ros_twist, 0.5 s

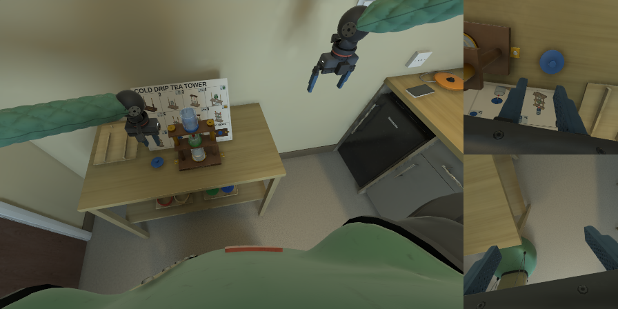R 662 -476 339, 0 0 -100, 0 -100 0, 110. L 666 215 161, -1 0 -100, 11 99 -1, 36. Base. Camera 132 -15 807, 54 -11 -84, -19 -98 0

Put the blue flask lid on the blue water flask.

right_twist: {linear: {x: 0.000, y: 0.000, z: 0.000}, angular: {x: 0.00, y: 0.00, z: 0.00}}
right_gripper: {position: 0.110}
left_twist: {linear: {x: 0.003, y: 0.050, z: -0.170}, angular: {x: 0.00, y: 0.00, z: 0.20}}
left_gripper: {position: 0.036}
cmd_vel: {linear: {x: 0.000, y: 0.000}, angular: {z: 0.000}}
